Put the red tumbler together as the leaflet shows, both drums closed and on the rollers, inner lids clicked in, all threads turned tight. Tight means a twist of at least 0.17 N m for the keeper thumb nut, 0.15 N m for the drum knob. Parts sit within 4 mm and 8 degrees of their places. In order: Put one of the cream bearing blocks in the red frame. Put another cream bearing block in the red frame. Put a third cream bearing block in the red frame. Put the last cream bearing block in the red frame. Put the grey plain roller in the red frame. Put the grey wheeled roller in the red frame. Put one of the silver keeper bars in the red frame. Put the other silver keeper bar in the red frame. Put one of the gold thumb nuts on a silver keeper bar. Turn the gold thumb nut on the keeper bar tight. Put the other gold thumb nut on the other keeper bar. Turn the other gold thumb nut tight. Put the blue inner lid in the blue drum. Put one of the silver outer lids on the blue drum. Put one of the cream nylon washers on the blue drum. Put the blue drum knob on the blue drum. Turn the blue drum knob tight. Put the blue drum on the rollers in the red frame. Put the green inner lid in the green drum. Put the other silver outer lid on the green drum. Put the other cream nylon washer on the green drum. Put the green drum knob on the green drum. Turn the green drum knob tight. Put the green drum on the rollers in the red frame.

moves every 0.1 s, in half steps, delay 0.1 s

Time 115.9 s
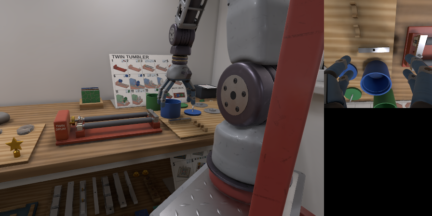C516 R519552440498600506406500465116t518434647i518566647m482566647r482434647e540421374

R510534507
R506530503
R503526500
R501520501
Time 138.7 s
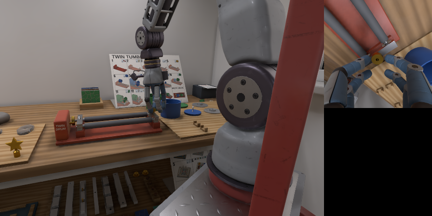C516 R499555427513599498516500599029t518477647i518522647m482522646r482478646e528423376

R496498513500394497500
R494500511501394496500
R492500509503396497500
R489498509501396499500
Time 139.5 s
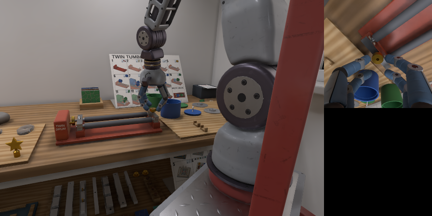C516 R495554432502598517401499516029t518477647i518522647m482522646r482478646e530421371

R491498497500416500500
R490498496500418500500
R490500496500418500500
R493500493501418501500
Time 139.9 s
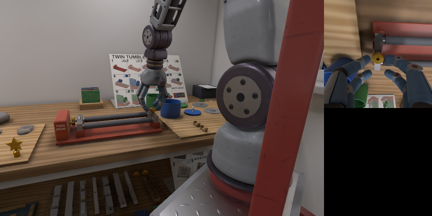C516 R492554432491598516412500453029t518477647i518522647m482522646r482478646e532421370

R493500493501418501500
R494500492500420500500
R496502493500428500500
R498500493500442500500
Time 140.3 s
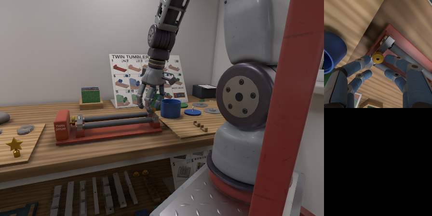C516 R491554430483598509454500411029t518477647i518522647m482522646r482478646e533421371

R499500496500466500500
hold
R500500500500498500500
hold
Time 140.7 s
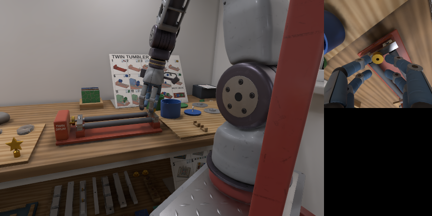C516 R490554429481598504480500402029t518477647i518522647m482522646r482478646e533421373

Rt500502500i500498500m500499500r500501500
Rt500505500i500495500m500495500r500505500
Rt500505500
R501500501500502500500t500505500i500495500m500495500r500505500
R501500501500504500500t500504499i500495499m500496499r500504499
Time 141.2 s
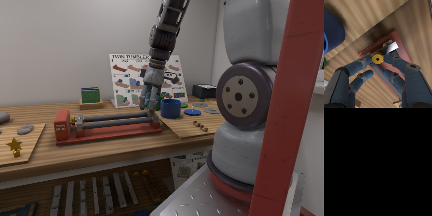C516 R490554429481598504480500402022t518481647i518519647m482518646r482482646e533421373

R500500500500510500500t500510496i500486494m500488495r500513495
R501500501500520500500t500515493i500477489m500480490r500520490
R503500506500546500500t500516493i500476489m500481491r500519491
R504500507500570500500t500518492i500475489m500487494r500513494
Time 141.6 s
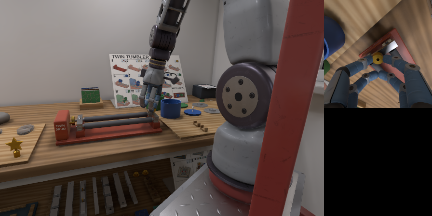C516 R491554429482598506468500405018t518483646i518517646m482506641r482494641e533421372

R506498508500578500500m500488495
R507498507500580500500
R509500506500580500500t501516493i500476490m500489495r500510495
R509500506499580499500t501515494i500478491m500491496r500509496
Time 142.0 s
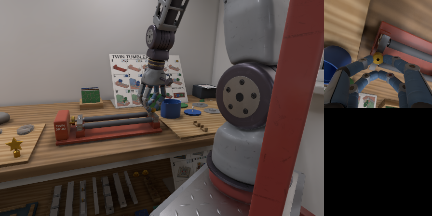C516 R492554431488598515421500439017t518484646i518517646m482506642r482494642e533421370

R510500504499580499500t501514495i500479492m500492497r500508497
R510500501500582500500t500513495i500480492m500493497r500507497
R511500500500586500500t500512496i500481493m500494498r500506498
R511500500500590500500t500510496i500483494m500497499r500504499
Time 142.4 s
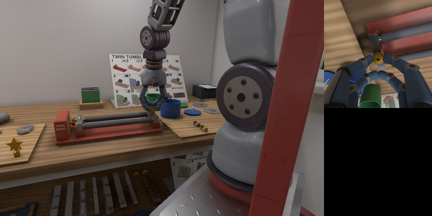C516 R494554432499598519400500494018t519484646i518518646m482506642r482494642e532421370

R511498497501598499500t500509497i500486495m500498499r500502499
R511500494501606499500t500507497i500488496m500501500r500499500
R511500491500610500500t500506498i500489497m500502501r500498501
R510500490500612500500t500505498i500491497m500503501r500497501
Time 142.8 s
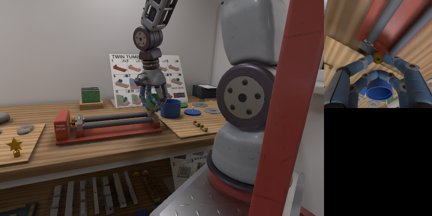C516 R497554431512598515423500564019t519483647i518518647m482507643r482493643e529422372

R508500489500612500500m500502501r500498501
R504500487500612500500
R501500487500612500500t500507497i500489496m500499499r500501499
R498500487500610500500t500508497i500487496m500497499r500503499
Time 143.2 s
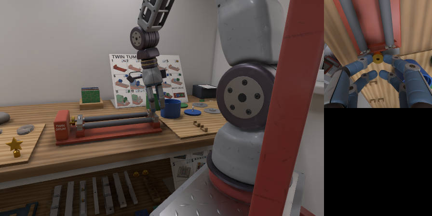C516 R499554428519598501496500600019t519483647i518518647m482509644r482491644e526424375

R498500487500610500500t500509496m500496498r500504498
R494500489500610500500t500511496i500484494m500494498r500506498
R491500489500610500500i500485494m500496498r500504498
R489500492500612500500
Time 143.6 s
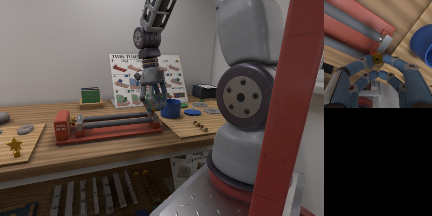C516 R497554425513598487571500571018t519483647i518517646m482507643r482494643e526425379

R489500494500612500500i500486495m500497499
R489500497500610500500t500510496i500487495m500498499r500502499
R487500499500610500500
R487500502500610500500t500510497i501488496m500499500r500501500
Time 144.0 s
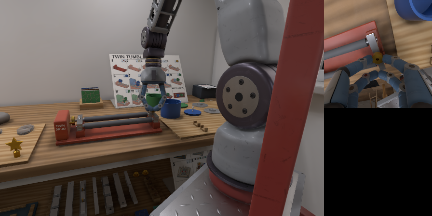C516 R494554424499598481600500495018t518483647i518517646m482507643r482493643e528425380

R489500506500610500500
R490500507500608500500
R492500509500592500500t500509497i501489496
R496500507499570499500t500508497i501490497m500501500r500499500
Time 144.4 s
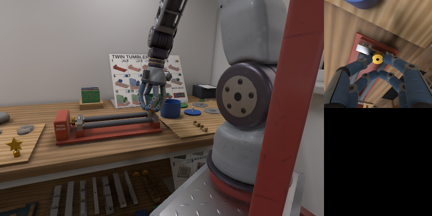C516 R491554425485598488566500424019t518482647i518517647m482507643r482493643e531423377

R499500504499540499500t500507498i501492498m500502501r500498501
R499500501500514500500t500506498i501493498m500504501r500496501
Rt500505498i501494498
Ri501494498m500503501r500497501
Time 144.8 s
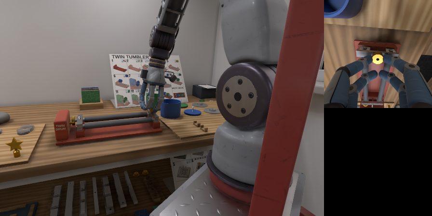C516 R491554426483598491545500411019t518482647i518517647m482510644r482491644e532423376

Rt500504498i501495498
Rt500502500i500498500m500499500r500501500
R501500499500498500500t500500501i500500501
R501500499500486500500t500499500i500501500m500500499r500500499
R503500497500470500500m500501500r500499500
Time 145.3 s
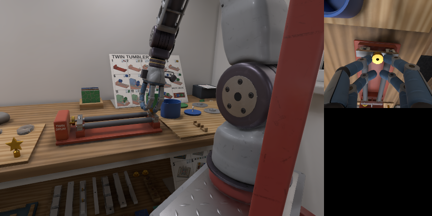C516 R491554426483598491547500412021t518481648i518518648m482510644r482490644e532423376

R503502494500450500500t500499499i500501499m500502500r500498500
R504500493500432500500t500497499i500503499m500503500r500497500
R507500493501414499500t500495500i500505500m500507501r500493501
R511500494503400500500t500497500i500504500m500508502r500492502
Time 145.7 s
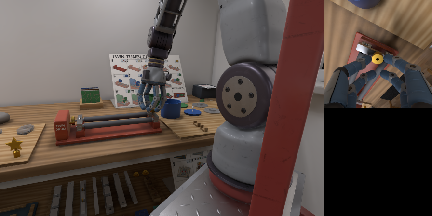C516 R492554424488598485579500439026t518479647i518520647m482513644r482487644e531423378

R513500496501396501500t500499500i500502500m500508502r500492502
R513500498500396500500t500501500
R513502501503396500500r500497501
R514502503503394500500m500502500
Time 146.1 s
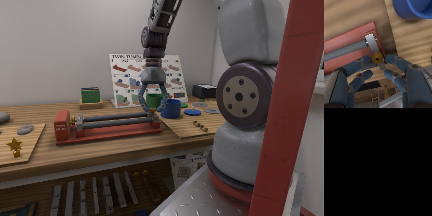C516 R495554424502598482599500512030t518477647i518523647m482521646r482479646e529424379

R513500504501394501500r500499500
R511500508503396503500r500499500
R509500511503396503500
R506500511501396504500
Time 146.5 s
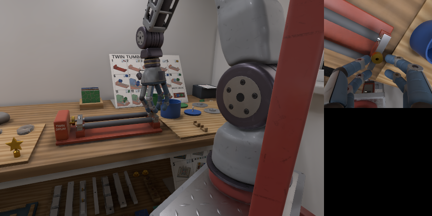C516 R498555425512599491561500579030t518477647i518523647m482522646r482478647e527424378

R504502513501396504500
R504500513501394504500
R500500514499394504500
R497500514497396503500
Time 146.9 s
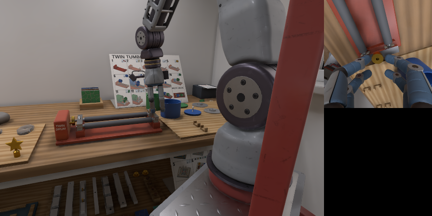C516 R499555428512599502487500599030t518477647i518523647m482522646r482478647e528423375

R493502513497396503500
R492502511499394504500
R490502510497394503500
R487500507499396501500
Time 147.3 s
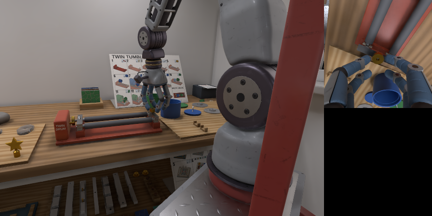C516 R497555431506600508420500560030t518477647i518523647m482522646r482478647e529423374

R484500504499396501500
R484500502497394500500
R486500500497394500500
R487500496497394500500
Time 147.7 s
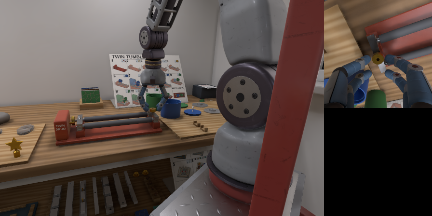C516 R494555432499600508401500486030t518477647i518523647m482522646r482478647e530423374

R487500493497394500500
R487500490499394501500
R490500487500394500500
R493500487500398500500
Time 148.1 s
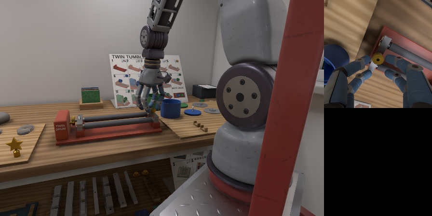C516 R491555430494600504440500420030t518477647i518523647m482522646r482478647e530423375

R494500489500412500500
R497500492500432500500
R500500494500462500500
hold
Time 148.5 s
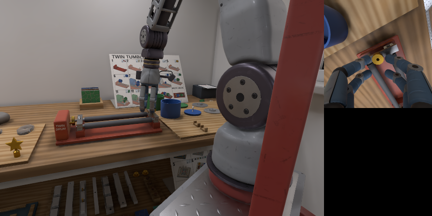C516 R490555428493600501495500400030t518477647i518523647m482522646r482478647e530423375

R500500500500498500500
hold
Rt500502500i500499500r500501500
Rt500505500i500495500m500496500r500505500
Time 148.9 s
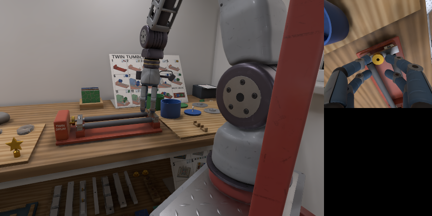C516 R490555428493600500497500400030t518478647i518523647m482522646r482478647e530423375

R500500500500502500500t500505500
Rt500505500i500495500r500505500
R500500500500504500500t500501500i500496500m500496501
R500500500500510500500t500504498i500495498m500496499r500504498
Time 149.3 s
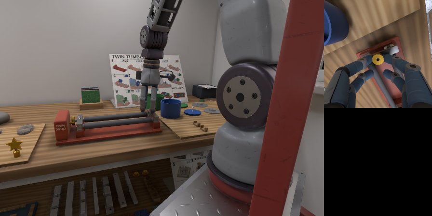C516 R490555428493600500496500400021t518482647i518519647m482519646r482483647e530423375

R500500503500518500500t500511496i500486495m500488496r500513495
R502500507500542500500t500517493i500478490m500480491r500520491
R503500508500568500500t500518492i500476489m500481491r500519491
R506500511500590500500t501518492i500475489m500487494r500513494
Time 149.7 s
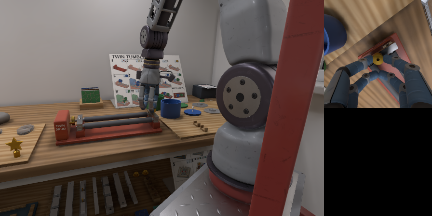C516 R490555429493600502472500404018t518484646i518517646m482507642r482495642e530423375

R509500511500602500500t501516494i500479492m500491497r500509497
R511500511500608500500t501514494i500480492m500493497r500507497
R514500508500610500500t500513495i500482493m500494498r500505498
R514500505500610500500t500511496i500484494m500497498r500503499
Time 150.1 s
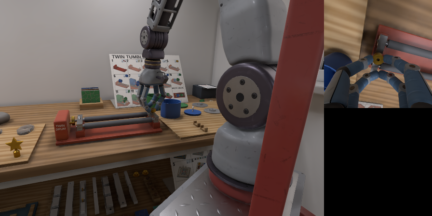C516 R492555432496600506414500449018t518484646i518518646m482507643r482495642e530423375

R514500503500610500500t500509497i500487496m500499500r500501500
R514500500500610497500t500508497i500488496m500501500r500499500
R514500497500610497500t500508498i500490497m500501501r500498501
R514500494500610500500t500507498i500491497m500502501r500498501
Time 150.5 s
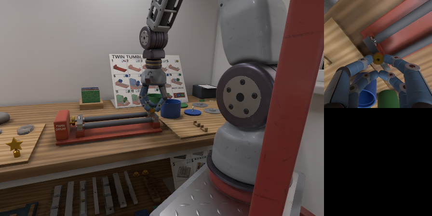C516 R496555432502600506404501529018t518483647i518518647m482508643r482494643e530423375

R514500491501610501500m500502501r500498501
R511500489501610499500t500506498i500493498m500503501r500497501
R508500486500610500500t500505498i500494498m500504501r500496501
R505500486500610500500t500504499i500495499m500504501r500496502
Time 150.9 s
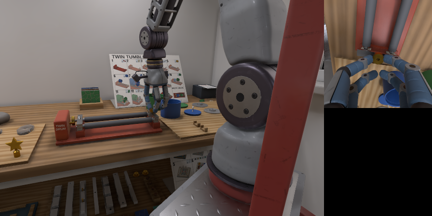C516 R498555430506600503456500590019t518483647i518518647m482511645r482491644e530423375

R503500486500610500500m500504501
R498502484500610500500t500505498i500493498m500500499r500501500
R496500484500610500500m500499500r500501499
R493500487499610499500i500494498m500499500r500500499
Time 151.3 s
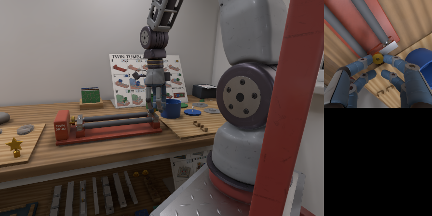C516 R499555426506600498536500593019t518483647i518518647m482513645r482489645e530423375

R490500490499610499500t501507498i500492498m500498500r500502500
R487502490501610499500t501509497i500490497m500496499r500504499
R486500495501608499500t500510496i500489496m500495498r500505498
R486500497500608500500t500509497i500491497m500497499r500502499
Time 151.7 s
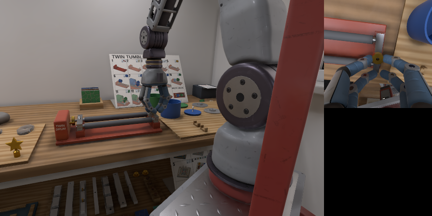C516 R496555424503600494593500537019t518483647i518517647m482511645r482491644e530423375

R486500500500610500500t500507498i500493498m500501500r500498500
R486500503500610500500t500506498i500494498m500504501r500496501
R486502506500608500500t500505499i500496499m500505502r500495502
R490502507501592499500t500505498
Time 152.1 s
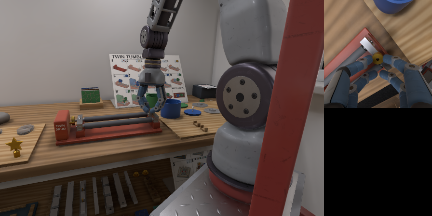C516 R492555424497600493591500458019t518483647i518517647m482511644r482490644e530423375

R493500507501570499500t501506498i500495499m500501501r500499501
R496500504500540500500
hold
Rt500505498m500501500r500499500
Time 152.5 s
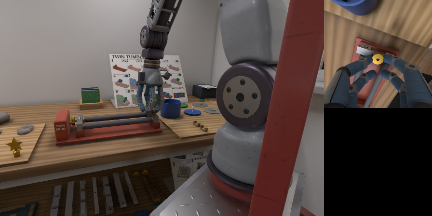C516 R491555425495600496565500424019t518483647i518518647m482513646r482488645e530423375

Ri500496498m500502500
Rt500503499i500497499
Rt500501500i500499500m500499500
R501500499500498500500t501500500i500500501m500499500r500501500
R503500497500486500500t500499500i500501500r500500499
R506500497500470500500m500501500r500499500
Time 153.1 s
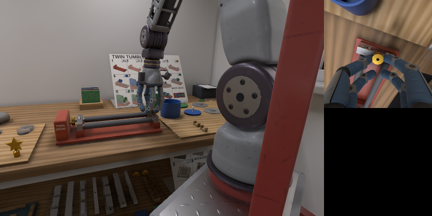C516 R491555425495600496565500424021t518482648i518519647m482514646r482488645e530423375

R507500496500446500500t500499499i500502499m500502500r500498500
R508500494500424500500t500498500i500503500m500504500r500497501
R511500494500406500500t500495500i500505500m500506501r500492501
R516500496500394500500t500496500i500503500m500506501r500492501
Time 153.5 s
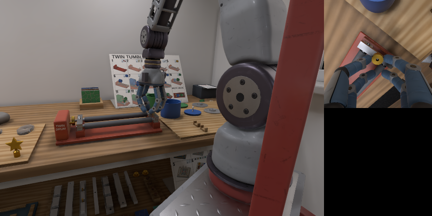C516 R493555424497600494589500454025t518480647i518520647m482515646r482486645e530423375

R517500500500388500500t500498500i500501500m500505501
R516500504500386500500t500501499r500496500
R516500507500384500500r500498500
R513500510500384500500m500501500
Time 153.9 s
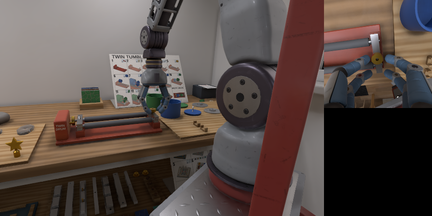C516 R496555424502600494594500534031t518476647i518523647m482521647r482479646e530423375

R511500511499386499500
R507500513499386499500
R504500516499386501500
R500500517499386501500
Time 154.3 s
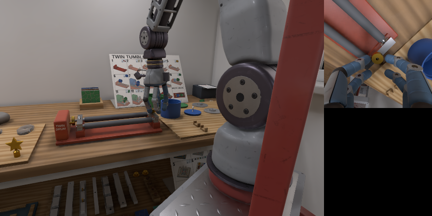C516 R499555426507600498535500594029t518477646i518523647m482522647r482478646e530423375

R497500517500384500500
R493500516500384500500
R493500513500386500500
R489500511500386500500
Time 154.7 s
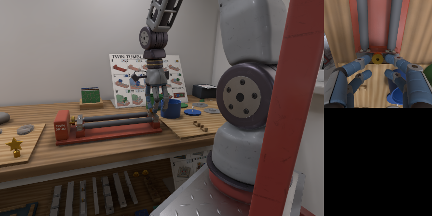C516 R498555430506600503452500587029t518477646i518523647m482522647r482478646e529423375

R487500510499386501500
R485500507499386501500
R484500502500386500500
R484500499500388500500
